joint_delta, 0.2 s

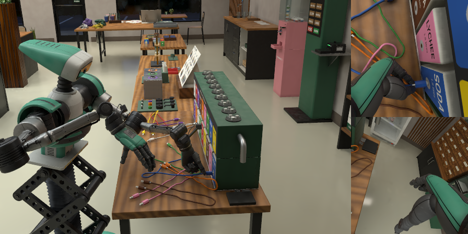R joints 108 84 -80 123 -106 81 -131, 472 -328 263, 1 0 -100, 99 -17 1, 96, tips 15 -12 123, 21 106 124, 4 106 125, -13 107 122, -28 104 102. L joints 64 1 -47 62 21 -90 170, 673 6 57, 67 -39 -63, 28 -66 70, 0, tips 13 -37 125, 17 -54 126, 6 -44 69, -10 -40 62, -21 -40 56. Torso joints 229. Base. Camera 823 -1428 875, -18 92 -36, 98 18 -2

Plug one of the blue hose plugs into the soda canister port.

L500500500500500501500500t503485495i502515494m500500497r500500497l500500498 B500500500
